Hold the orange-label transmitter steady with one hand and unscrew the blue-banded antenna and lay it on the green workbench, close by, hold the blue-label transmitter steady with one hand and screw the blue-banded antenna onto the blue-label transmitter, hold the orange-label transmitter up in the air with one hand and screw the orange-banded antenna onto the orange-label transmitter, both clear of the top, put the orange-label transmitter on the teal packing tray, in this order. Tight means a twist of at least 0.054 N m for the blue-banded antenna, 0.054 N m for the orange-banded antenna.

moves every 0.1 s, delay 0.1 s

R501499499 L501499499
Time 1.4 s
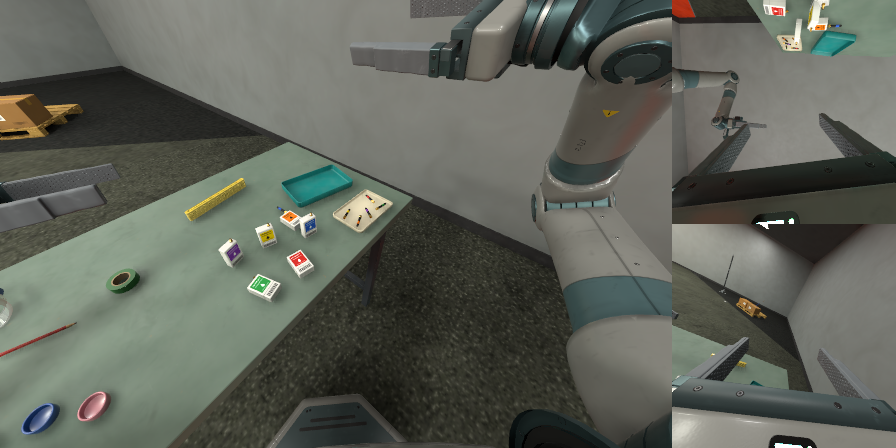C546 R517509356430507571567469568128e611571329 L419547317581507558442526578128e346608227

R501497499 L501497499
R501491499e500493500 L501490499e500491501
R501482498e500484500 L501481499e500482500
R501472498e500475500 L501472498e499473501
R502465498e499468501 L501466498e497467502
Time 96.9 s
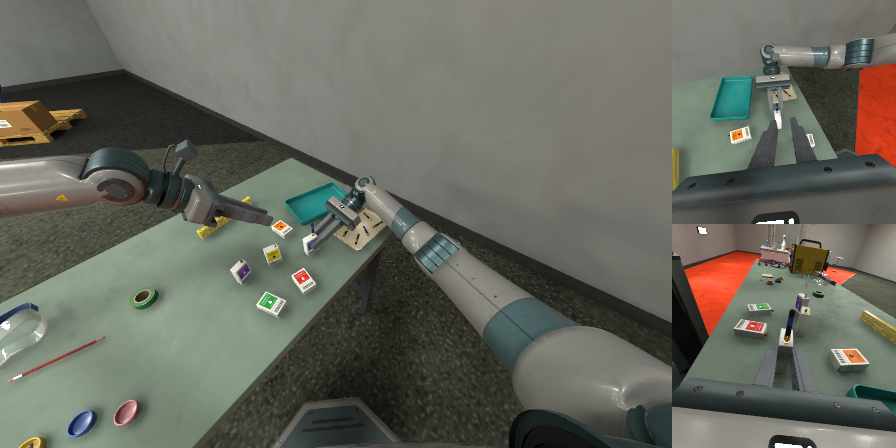C546 R478644366429541443437500578021e563611327 L458597348564568536558487420024e345540277

R501501499500500500519
hold
hold
hold
hold
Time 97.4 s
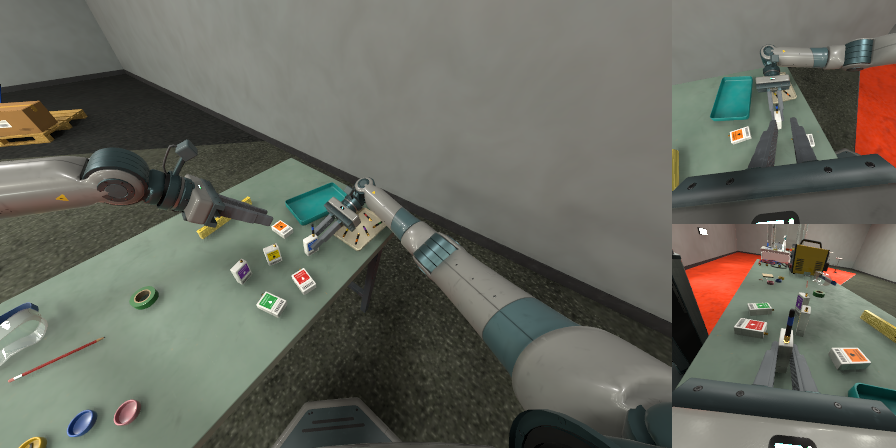C546 R478645366429540442437500578021e562611328 L458597348564568536558487420024e345540277

hold
hold
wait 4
R503497501
R507495503
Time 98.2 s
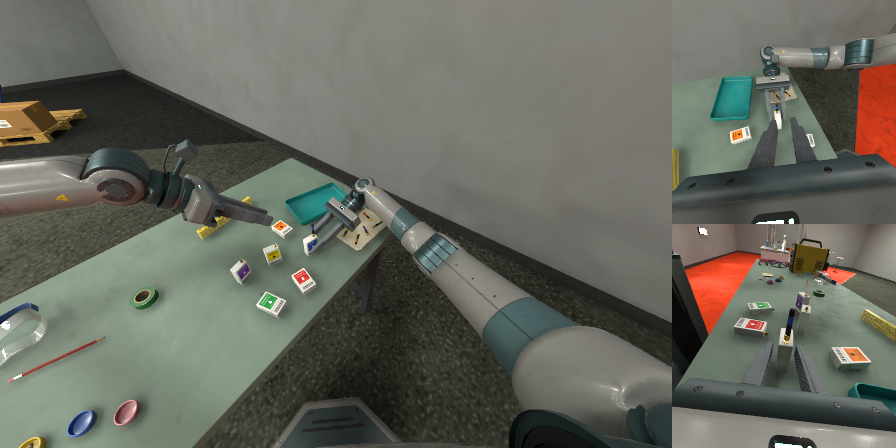C546 R478645366429541442437500578040e563611328 L458597348564568536558487420024e345540277

R514491509
R520486514500501499500
R524479516499503495500
R525474515498506489497
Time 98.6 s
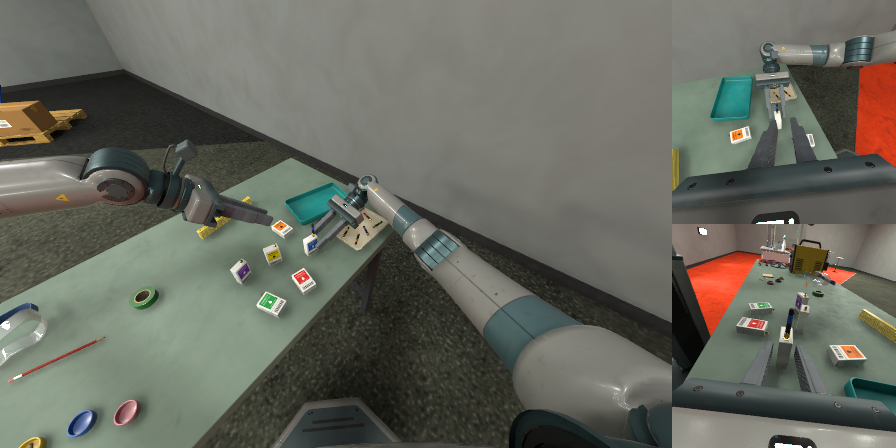C546 R481643368429541443437500578040e563609329 L458597348564568536558487420024e345540277

R524470512496512481500
R521470508495518475500
R519476503494523471500
R517483501494527469496e534491499
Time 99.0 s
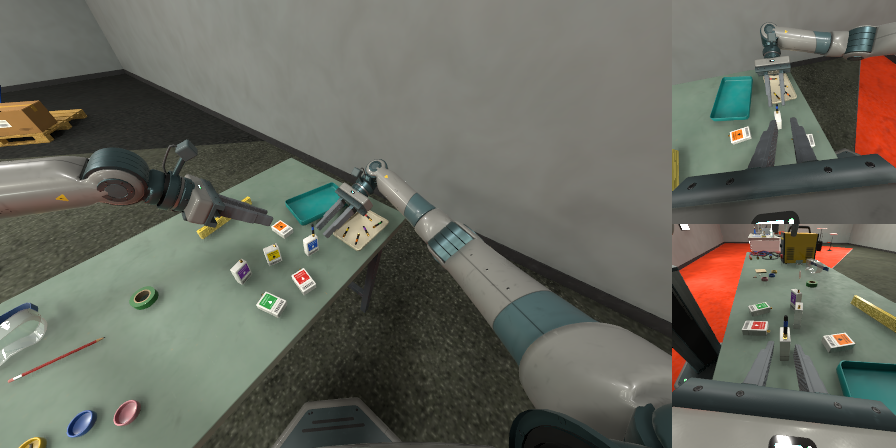C546 R488635373431551449447513584037e572604331 L458597348564568536558487420024e345540277

R516492501494529469500
R516498501494531470500
R517501501495533472500
R517502501496535474496
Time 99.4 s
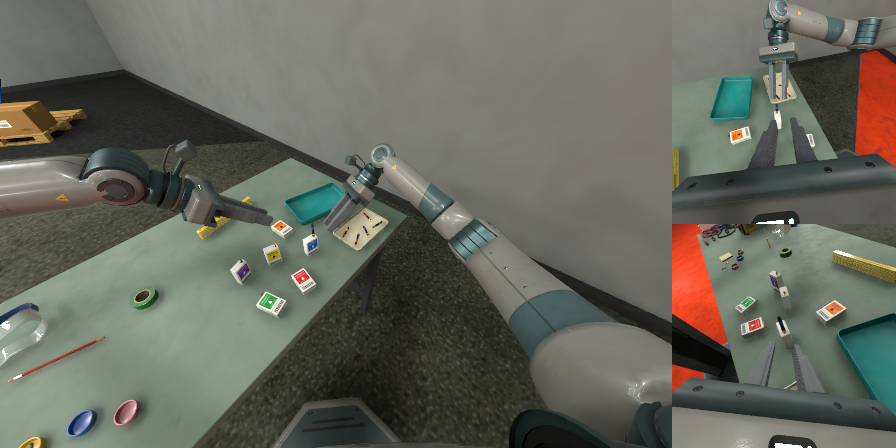C546 R493631374439571465483532593033e583601330 L458597348564568536558487420024e345540277

R518502501498537475500
R518502501499538477500
R518501501501539479500
R518501502502540481497
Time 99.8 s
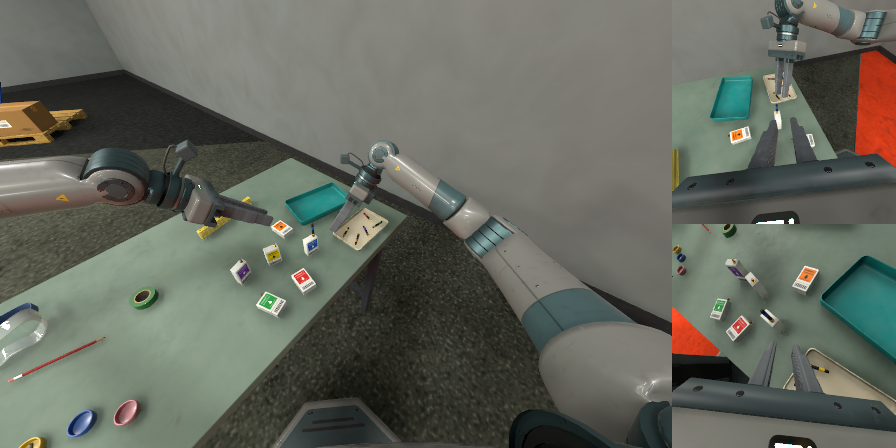C546 R498632374452586484529533590029e591598329 L458597348564568536558487420024e344540277

R517501502503541482500
R518500502505541484500e501497501
R518500502507542486500
R519499501509542488496
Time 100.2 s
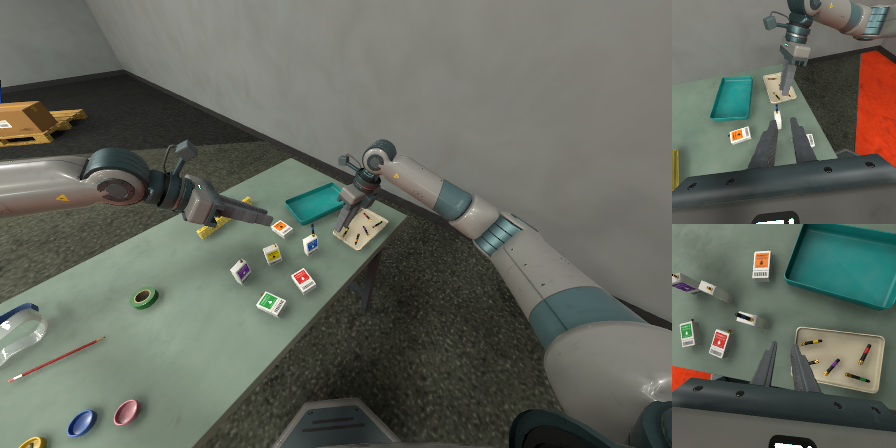C546 R504633375468595504571521568026e594595329 L458597348564568536558487420024e345540277

R519499501510542490500
R519499501512542492500e494499503
R518504501514542493500e497489506
R518508502516541495497e498480509
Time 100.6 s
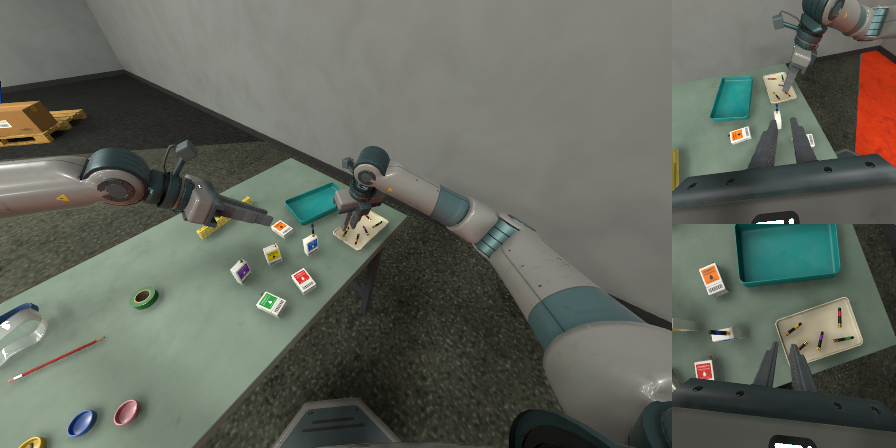C546 R510633376487596525595505530022e593596329 L458597349564568536558487420024e345540277

R518515501516538497500e499478509
R516518500515533498500e497483508
R513517500512526499500e495489506
R509513499509518500500e495493504
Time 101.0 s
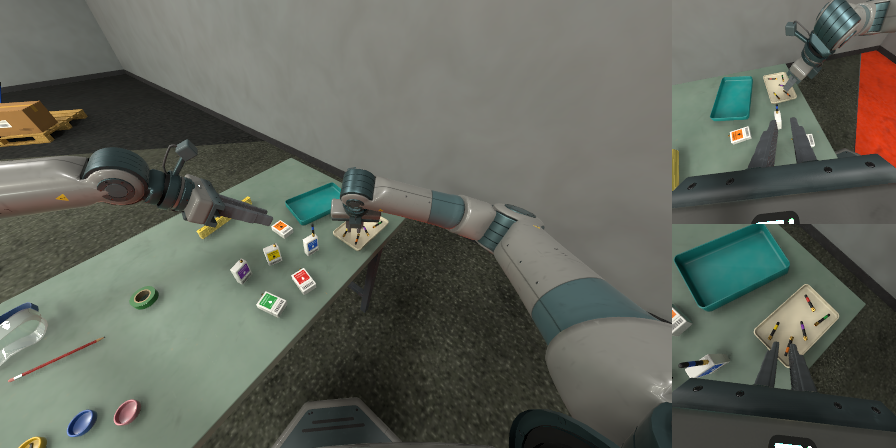C546 R515637377507590542599499488019e593590332 L458597349564568536558487420024e345540277

hold
hold
R502501499
hold
